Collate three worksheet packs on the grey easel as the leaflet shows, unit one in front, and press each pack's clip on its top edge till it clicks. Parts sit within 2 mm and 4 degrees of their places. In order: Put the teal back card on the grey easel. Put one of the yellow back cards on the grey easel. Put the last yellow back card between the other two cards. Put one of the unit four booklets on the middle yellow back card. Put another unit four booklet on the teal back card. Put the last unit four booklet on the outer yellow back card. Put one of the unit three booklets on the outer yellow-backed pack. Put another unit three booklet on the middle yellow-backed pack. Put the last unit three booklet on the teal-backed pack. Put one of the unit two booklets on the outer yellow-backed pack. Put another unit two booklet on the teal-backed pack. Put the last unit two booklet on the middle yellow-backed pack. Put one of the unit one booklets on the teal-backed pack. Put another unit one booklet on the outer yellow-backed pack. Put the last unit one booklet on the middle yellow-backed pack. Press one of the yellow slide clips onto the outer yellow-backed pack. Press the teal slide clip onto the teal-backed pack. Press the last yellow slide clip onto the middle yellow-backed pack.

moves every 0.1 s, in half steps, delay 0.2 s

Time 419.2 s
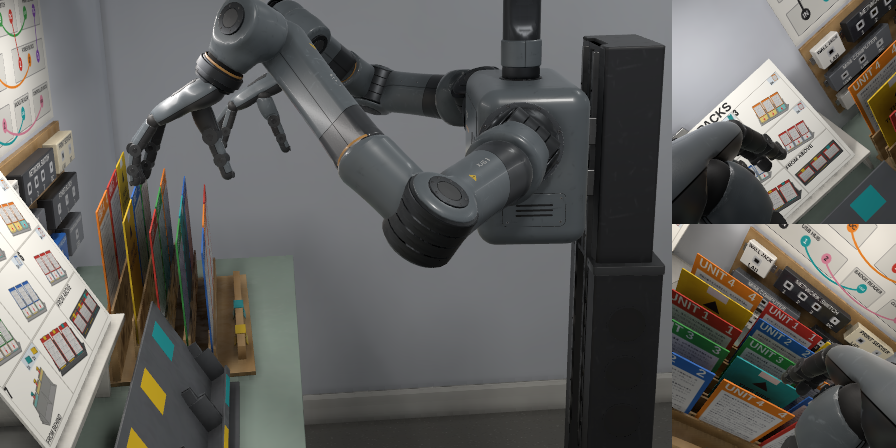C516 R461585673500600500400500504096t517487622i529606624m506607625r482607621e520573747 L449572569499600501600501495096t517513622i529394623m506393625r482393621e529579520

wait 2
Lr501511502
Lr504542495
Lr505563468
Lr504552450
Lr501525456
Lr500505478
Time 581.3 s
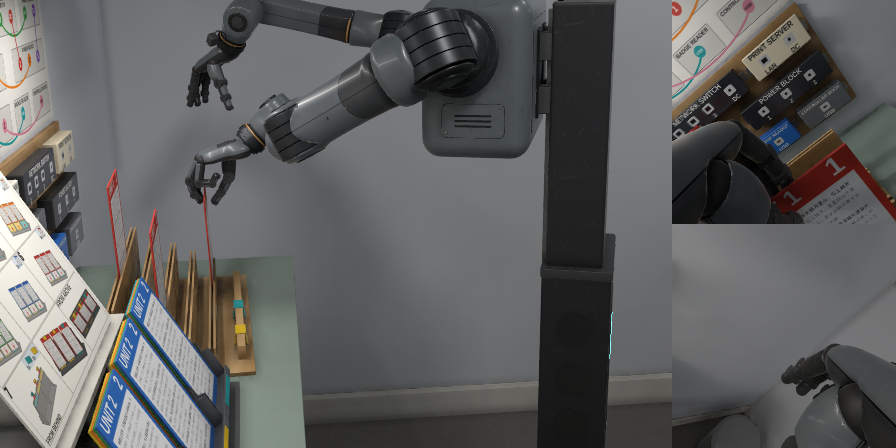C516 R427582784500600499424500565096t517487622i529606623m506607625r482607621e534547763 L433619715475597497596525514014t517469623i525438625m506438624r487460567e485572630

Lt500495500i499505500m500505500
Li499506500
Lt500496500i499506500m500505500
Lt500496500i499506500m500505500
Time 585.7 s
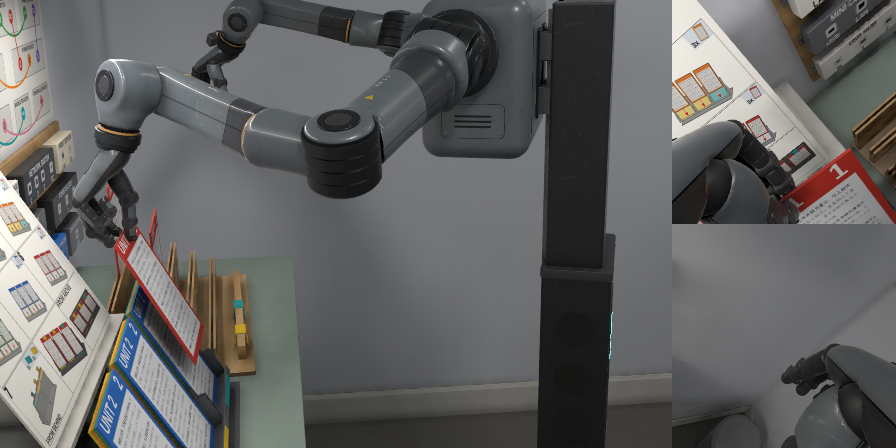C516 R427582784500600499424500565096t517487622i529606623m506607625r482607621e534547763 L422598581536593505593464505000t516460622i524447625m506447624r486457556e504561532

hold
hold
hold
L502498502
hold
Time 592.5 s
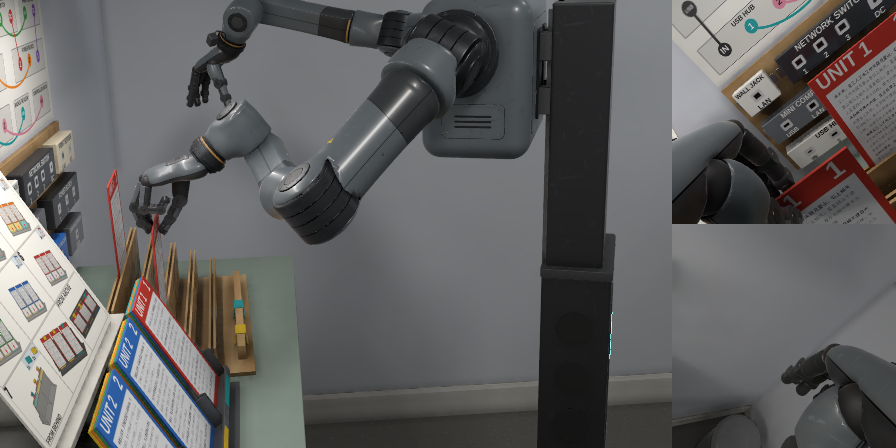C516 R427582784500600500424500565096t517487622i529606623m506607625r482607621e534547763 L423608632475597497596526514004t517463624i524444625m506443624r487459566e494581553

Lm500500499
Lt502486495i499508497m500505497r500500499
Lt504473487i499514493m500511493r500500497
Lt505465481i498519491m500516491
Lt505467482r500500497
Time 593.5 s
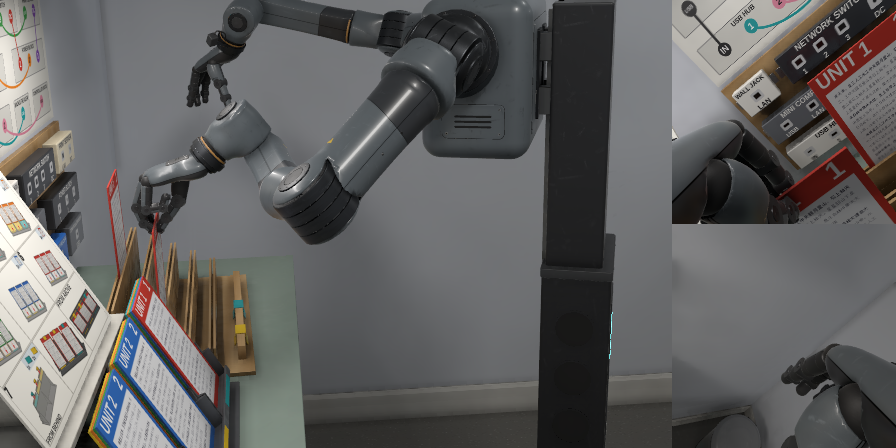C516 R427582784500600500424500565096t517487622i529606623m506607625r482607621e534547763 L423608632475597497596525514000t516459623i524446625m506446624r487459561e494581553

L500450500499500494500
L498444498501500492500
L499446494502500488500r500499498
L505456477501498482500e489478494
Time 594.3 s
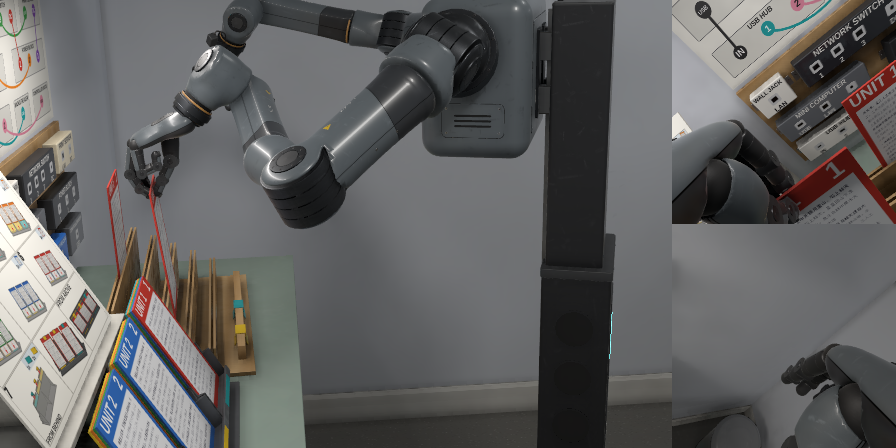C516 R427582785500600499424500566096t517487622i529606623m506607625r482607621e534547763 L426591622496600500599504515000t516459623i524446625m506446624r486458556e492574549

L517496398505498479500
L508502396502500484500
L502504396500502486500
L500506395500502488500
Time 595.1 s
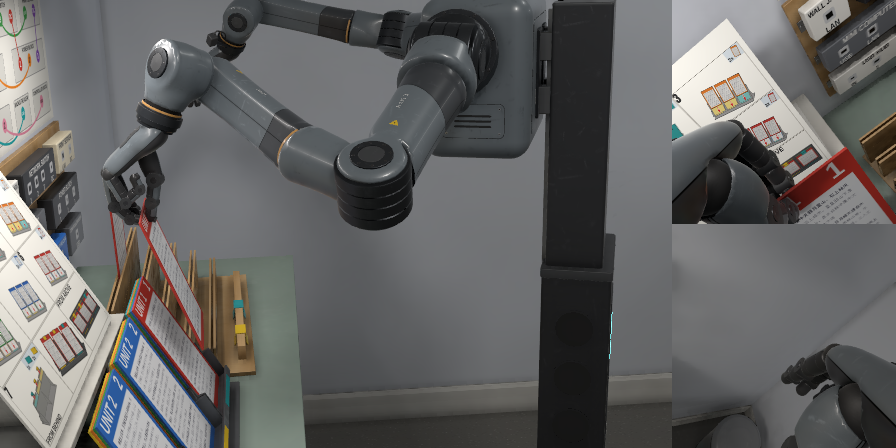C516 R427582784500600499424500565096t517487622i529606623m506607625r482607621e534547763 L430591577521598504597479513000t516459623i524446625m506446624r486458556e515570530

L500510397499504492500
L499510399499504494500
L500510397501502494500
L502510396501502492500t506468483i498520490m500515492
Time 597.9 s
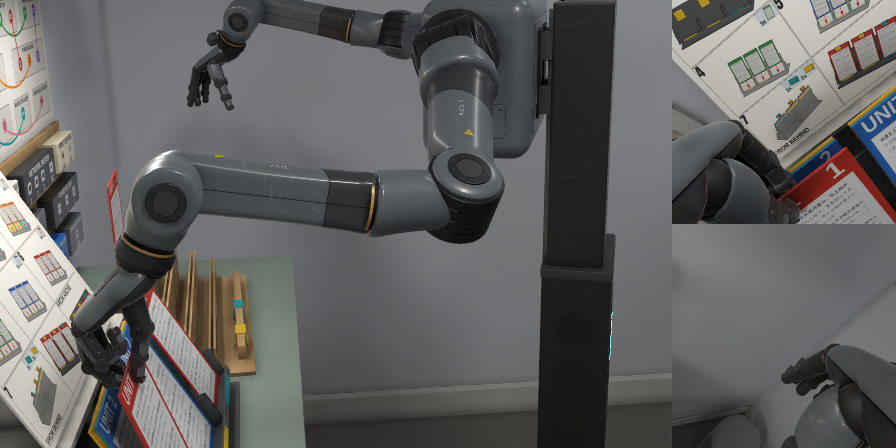C516 R427582784500600499424500565096t517487622i529606623m506607625r482607621e534547763 L442616497520598503598480509000t516459623i524446625m506446624r486458556e539575527

L502508502
hold
hold
hold
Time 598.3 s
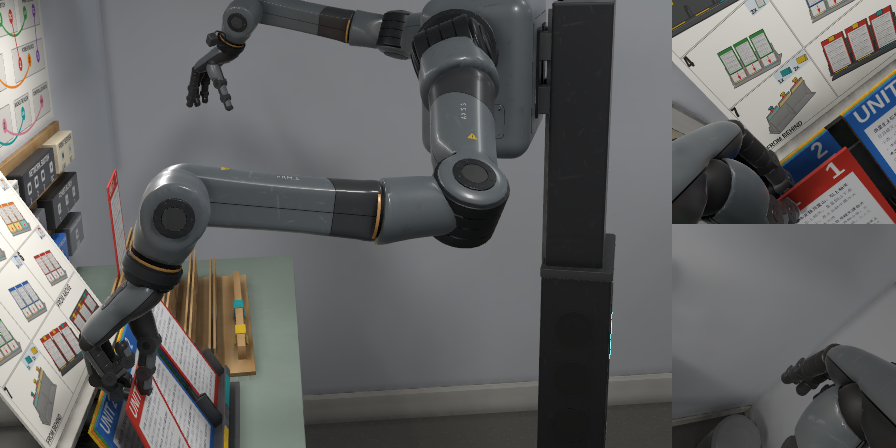C516 R427582784500600500424500565096t517487622i529606623m506607625r482607621e534547763 L443618498520598503598480508000t516459623i524446625m506446624r486458556e540575528

L502500500t505475488i499515493m500511494
L502498500t502491497i500505498m500504498
L504496501t500501500i500499500m500499500
L504496501t500501500i500499500
L498492500t500501500i500498500m500498500
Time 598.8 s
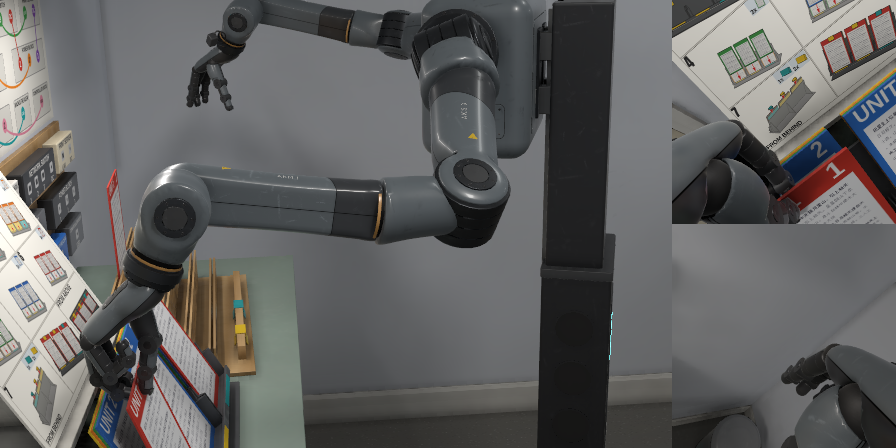C516 R427582784500600500424500565096t517487622i529606623m506607625r482607621e534547763 L443618497520598503598480508000t517460623i524446625m506446624r486458556e540575528

L488488498t500501500i500498500m500498500
L477484497t500505500i501494500m500494500r500501502
L471482498t500506500m500494500r500501505
L467470499r500501505
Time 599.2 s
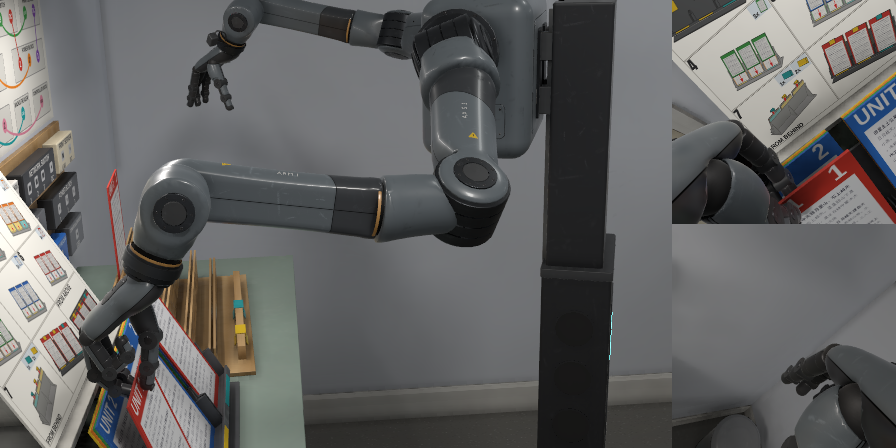C516 R427582784500600500424500565096t517487622i529606623m506607625r482607621e534547763 L442616497520598503598480508003t516463623i524443625m506443624r486458556e538574527

L466458503r500501506
L469456521r500501505e479480493
L474464544498500502500r500501504
L479474572499500504500r500500503
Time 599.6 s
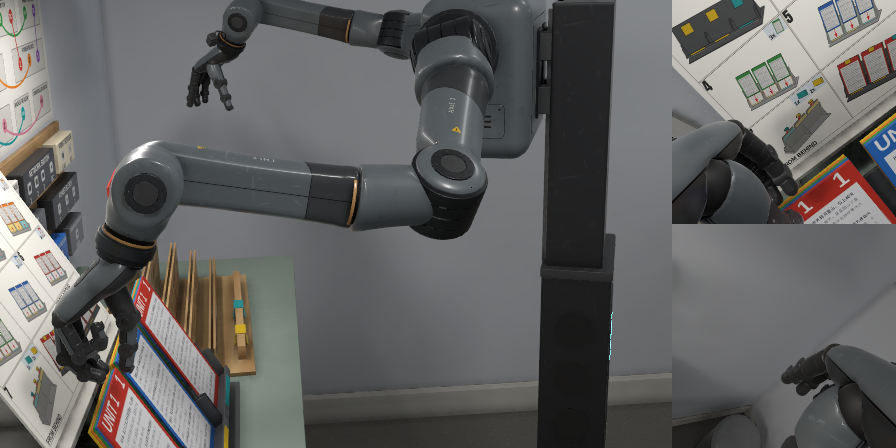C516 R427582784500600500424500565096t517487622i529606623m506607625r482607621e534547763 L435609498520598503598480508014t516468623i525438625m506438624r487459563e531571526

L482480592501498504500
L484486604501500504500
L482486608501500504500
L482484608501500504500
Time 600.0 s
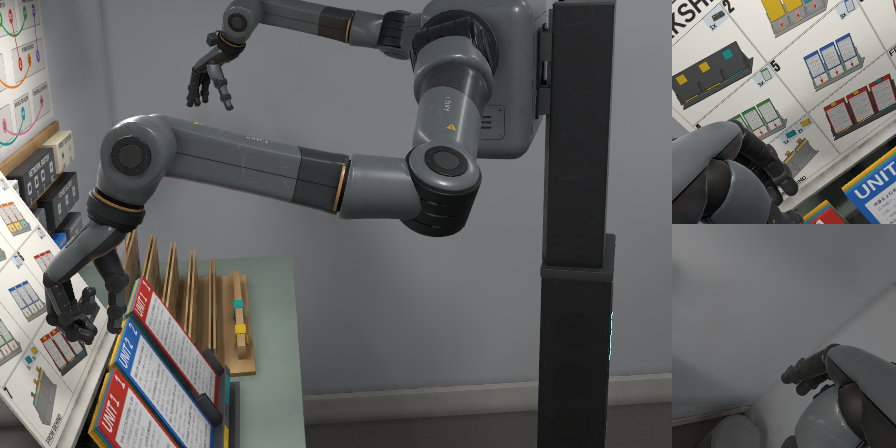C516 R427582784500600500424500565096t517487622i529606623m506607625r482607621e534547763 L430604512518598502598482509014t516468623i525438625m506438624r487460567e531572526

L482484606501500504500
L482486606501500504500
L482484608501500506500
L482484608501500506500e467496507
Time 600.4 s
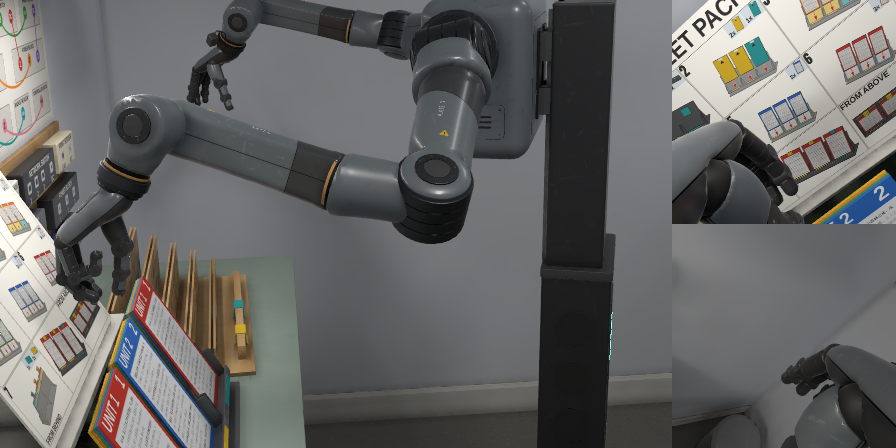C516 R427582784500600500424500566096t517487622i529606623m506607625r482607621e534547763 L426600536515599502598485509014t516468623i525438625m506438624r487460567e529574528

L482484606501500504500e461496510
L482484606499500506500
L482486606499500506500
L482486606501500508500
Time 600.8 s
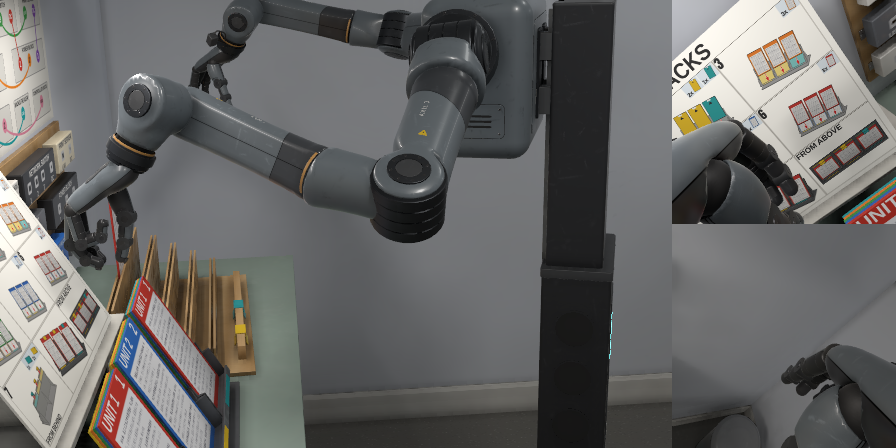C516 R427582784500600500424500565096t517487622i529606623m506607625r482607621e534547763 L422597559511599502599489510014t516468623i525438625m506438624r487460567e522574530

L482484606501500508500
L484484604499498508500
L484484606500498510500
L484484606500500512500
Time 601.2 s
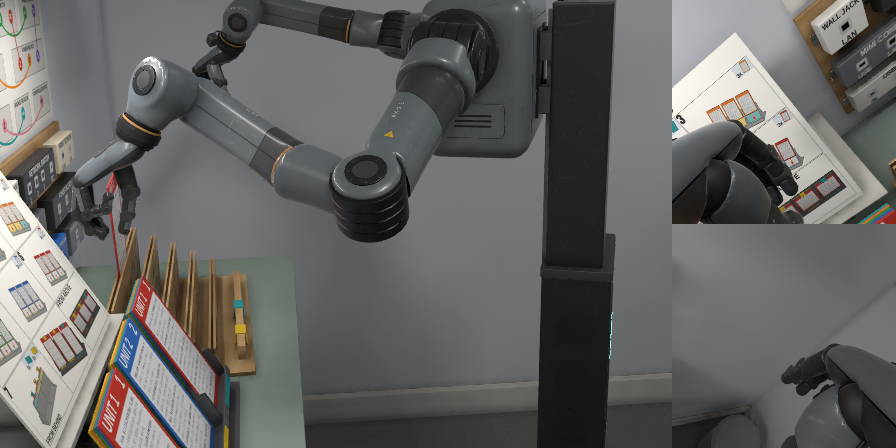C516 R427582784500600500424500565096t517487622i529606623m506607625r482607621e534547763 L417593586505600501599495510014t516468623i525438625m506438624r487460567e506576538

L482484608500500512500
L482484606498500512500e440502558
L482484606498500512500e441500564
L484484606500498512500e446500569
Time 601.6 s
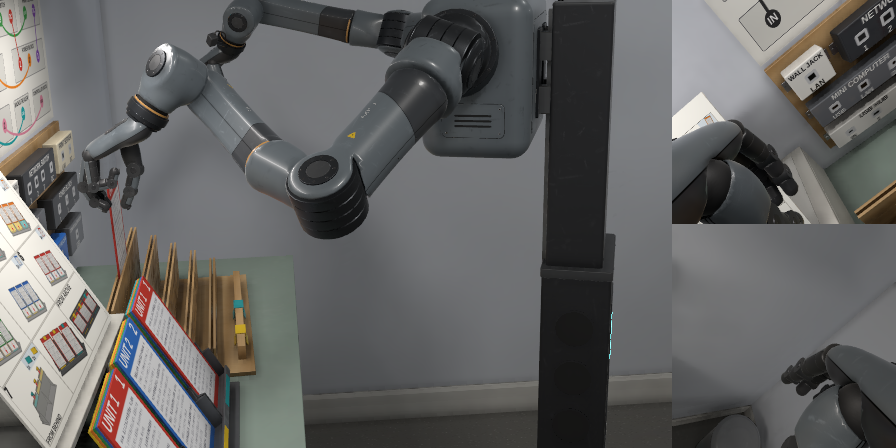C516 R427582784500600500424500565096t517487622i529606623m506607625r482607621e534547763 L414590606498600500599502511014t516468623i525438625m506438624r487460567e496577547

L484484606500498514500e451498574
L482484606498500514500e453496578
L484486606498500512500e458492579
L482486606500500512500e462488583
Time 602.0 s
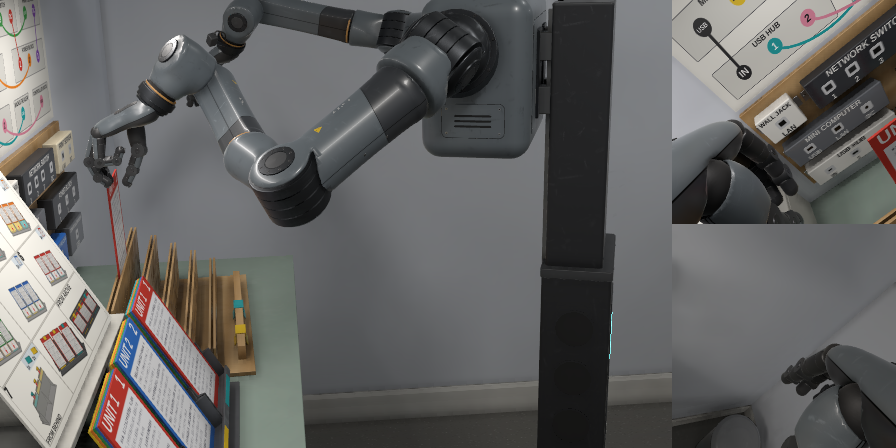C516 R427582784500600500424500565096t517487622i529606623m506607625r482607621e534547763 L409586630488599498599512513014t516468623i525438625m506438624r487460567e484577562

L480488604500498514500e468486584
L478500592500498512500e477486576
L474512579499500508500
L471522559501500506500
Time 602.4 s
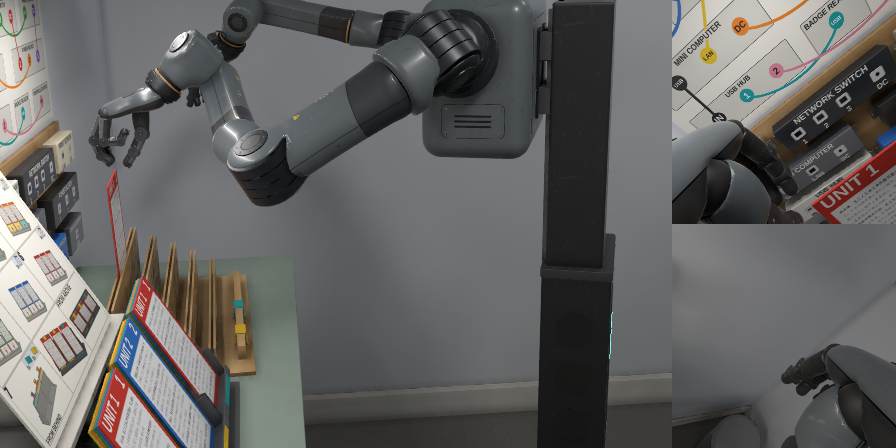C516 R427582784500600500424500566096t517487622i529606623m506607625r482607621e534547763 L405583654479598497597521513014t516468623i525438625m506438624r487460567e475574581

L474528538
L481524519
L487516508
L494506503
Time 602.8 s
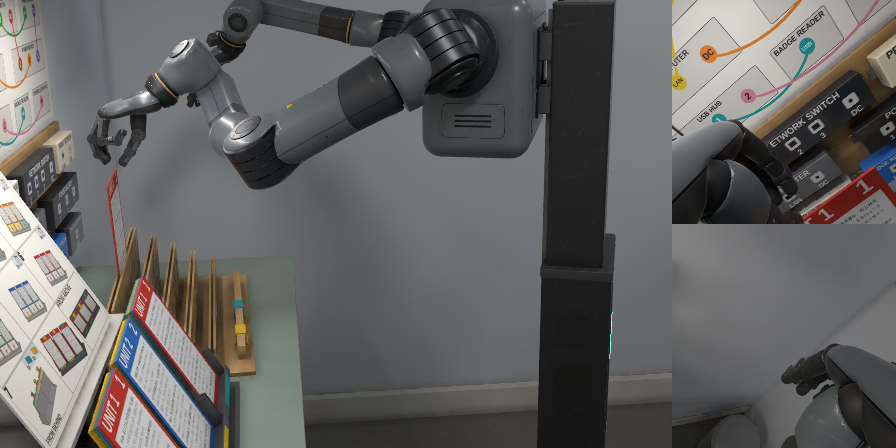C516 R427582785500600500424500566096t517487622i529606623m506607625r482607621e534547763 L399587668475597496596525514014t516468623i525438625m506438624r487460567e473572594

hold
hold
hold
hold
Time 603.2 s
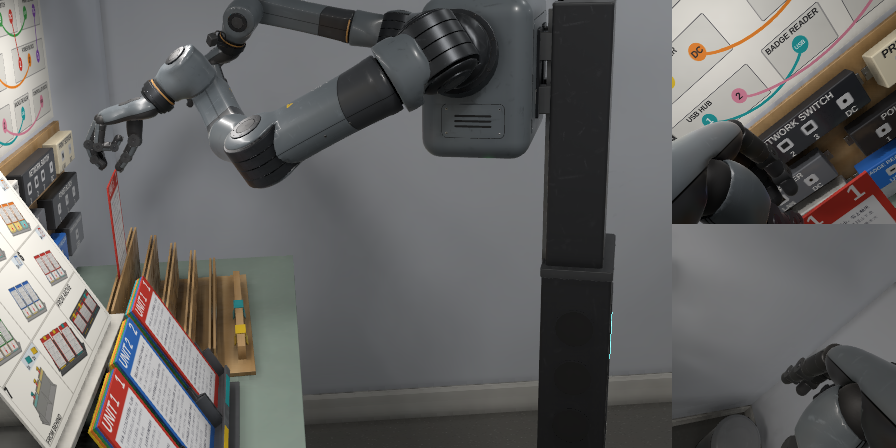C516 R427582784500600500424500565096t517487622i529606623m506607625r482607621e534547763 L397589669475597497596525514014t516468623i525438625m506438624r487460567e473572595

hold
L500500498
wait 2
L502508500
L504518499
L504532501
L504540501
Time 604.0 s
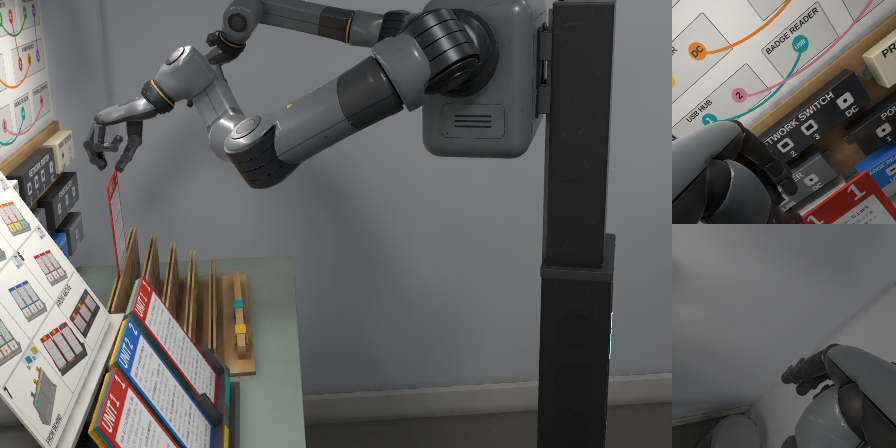C516 R427582784500600499424500565096t517487622i529606623m506607625r482607621e534547763 L398591669475597497596525514014t516468623i525438625m506438624r487460567e474573595

L502534502
L502522500
L502512500
hold
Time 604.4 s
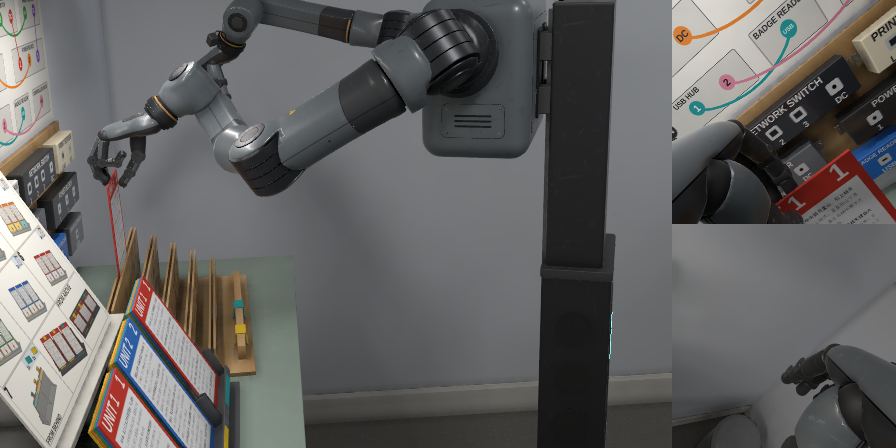C516 R427582784500600499424500565096t517487622i529606623m506607625r482607621e534547763 L398597670475597497596525514014t516468623i525438625m506438624r487460567e475575595

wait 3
Lt500498500i500503500m500502500
Lt500495500i499506500m500504500
hold
Lt500496500i499506499m500504500
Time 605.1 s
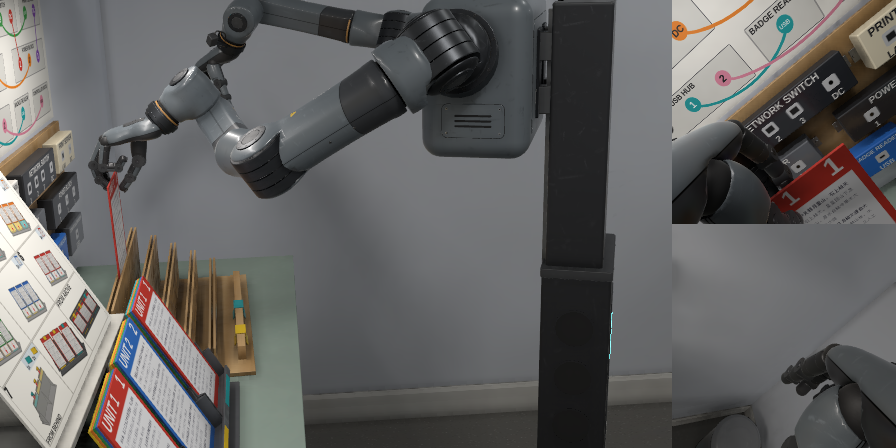C516 R427582784500600500424500565096t517487622i529606623m506607625r482607621e534547763 L398599670475597497596525514010t516467623i525441625m506439624r487460567e475576594

Lt500496500i499506499m500504500
Lt500496500i500505500m500504500
Lt500501500i500499500m500504500
Lm500504500
